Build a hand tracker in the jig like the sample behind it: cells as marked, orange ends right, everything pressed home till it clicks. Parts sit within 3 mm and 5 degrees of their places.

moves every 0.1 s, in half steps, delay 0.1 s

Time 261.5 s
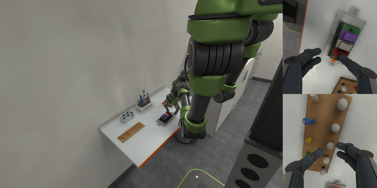C531 R569675523500600500590500456030t500476645i512523646m488523646e621623437 L545672461500600500415500553040t500529645i512472647m488472646e551622366

L504534495
L505536494
hold
hold
Lt500502502
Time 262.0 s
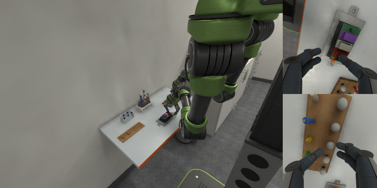C531 R568675522500600500590500456030t500476645i512523646m488523646e621623437 L545673462497600502415497553039t500528644i512472647m488472646e551622366

L503530493495502494500t500502503
hold
hold
L502512496t500502503
L500496497t500503503
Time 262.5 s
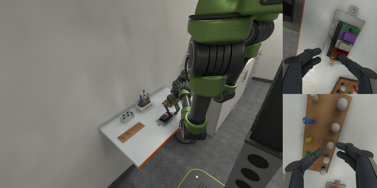C531 R569675522500600500590500456030t500476645i512523646m488523646e621623437 L545673461497600503415496553040t500529645i512472647m488472646e551622366

L499488498t500502503
L494484499t500506502i500496499m500496500
L467482502t500517501i500488499m500487500
L435482502499502498500t500518499i500483500m500483500
L395484504499504498500t500512498m500486500
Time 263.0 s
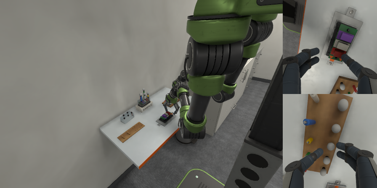C531 R569675523500600499590500456030t500476645i512523646m488523646e621623437 L541670462500600500416500554064t500543647i512462647m488462647e550622367

L365486508500506500500t500504498i500492500
L348490511500506500500
L342492510500506500500
L341496508500508500500
L342496510501508502500
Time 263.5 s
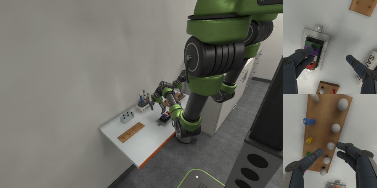C531 R568675523500600499590500456030t500476645i512523646m488523646e621623437 L511668464501600499418501557076t500547646i512454647m488454647e543621371

L342500510501508502500
L342500510501508502500
R500498497 L341504508501508502500
L342506510501508502500
L348510508501506502500
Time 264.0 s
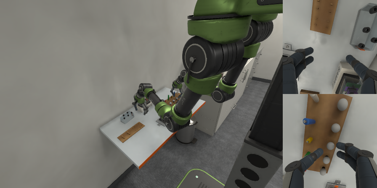C531 R568675523500600499590500456030t500476645i512523646m488523646e621623437 L478669467501600499422501562076t500547645i512454647m488454646e531617380

L358512508501506502500
L383516505
L412516504
L448512500
hold
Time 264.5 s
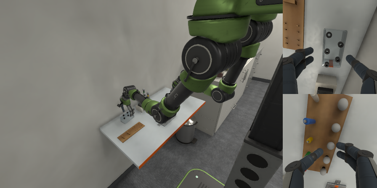C531 R568675523500600499590500456030t500476645i512523646m488523646e622623437 L454672468501600499423501564076t500547645i512454647m488454646e519610387

hold
hold
hold
L504514499
L506530501503500500500
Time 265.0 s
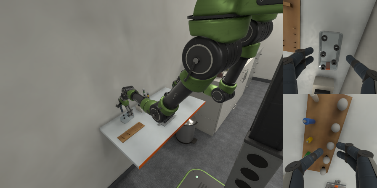C531 R568675523500600499590500456030t500476645i512523646m488523646e621623437 L454673468500600499423500564076t500547645i512454647m488454646e518609388

L506538498
L503534498t500496500i500504500m500504500
L503528498t500488500i500512500m500512500
L502520499i500512500
Lt500496500i500503500m500504500
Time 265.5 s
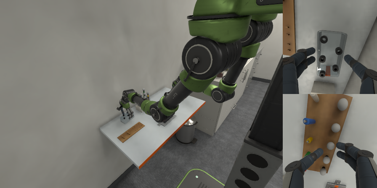C531 R568675523500600500590500456030t500476645i512523646m488523646e621623437 L454680468500600500423500564058t500538646i512463647m488463647e518609388

L500504497t500498500i500502500m500502500
L500502497t500495499i500504499m500503499
Lt500488498i500509499m500509499
Lt500483496i500513498m500513498
Li500513498m500513498
R502506499 L500494497t500483497i500514498m500514498
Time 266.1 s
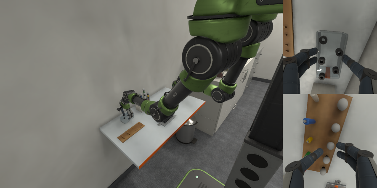C531 R568675523500600499590500456030t500476645i512523646m488523646e621623437 L454681468500600500423500564053t500535645i512465646m488465646e518609388

R502522499503498500500 L500488497t500484497
R502532499t500507500i500495500m500496500 L503476498t500485497i500513498m500513498
R502530499t500509500 L506464498500502500500t500486497
R502520499t500504500i500495500m500495500 L510448497i500512498m500512498
Rt500504500i500495500m500496500 L513430498t500487497
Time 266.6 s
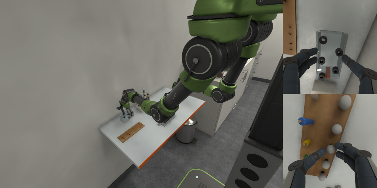C531 R569680523500600500590500457019t500483645i512519647m488519646e622623437 L455676468500600500424500565053t500535645i512465647m488465646e519610387

Ri500495500m500496500 L532420497500502500500t500487498i500511498m500511498
Rt500500501i500499500m500499500 L561422493
Rt500505499i500496499m500496499 L599440488500504500500
Rt500511495i500492497m500492497 L630464485500506500500
Rt500515493i500489496m500488496 L652484485499506498500
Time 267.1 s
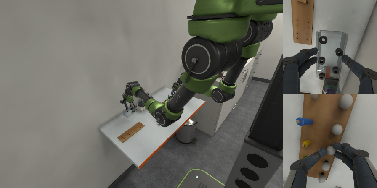C531 R569681523500600501590501457012t500486645i512515646m488516646e622623437 L469662467500600501425499566053t500535645i512465647m488465646e527615381

Ri500489496 L662494482499506498500
Ri500488496m500488496 L664498481499506498500
Ri500488495 L664500481499506498500
L658500483499506498500
L649498484499506498500
